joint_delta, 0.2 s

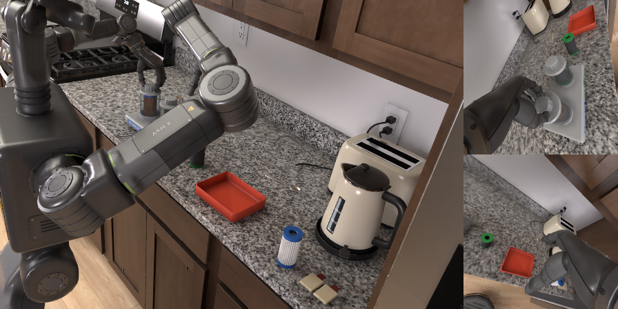R joints 122 9 -82 89 -95 97 -101, 434 55 1270, 0 0 -100, 100 0 0, 96, tips 15 -12 123, 21 106 124, 4 106 125, -13 107 122, -28 104 102. L joints 115 76 -110 65 125 -75 -58, 462 537 1087, 0 0 -100, -73 69 0, 33, tips 15 -24 124, 22 -72 126, 4 -72 125, -12 -64 122, -28 -67 109. Torso joints 338. Base. Camera -110 -849 1702, 50 70 -51, 85 -52 11

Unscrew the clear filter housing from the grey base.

R500501500500500500500500 L530554499615374589739484t505462484i498525492m501515495r500501500l501501500 B500500500
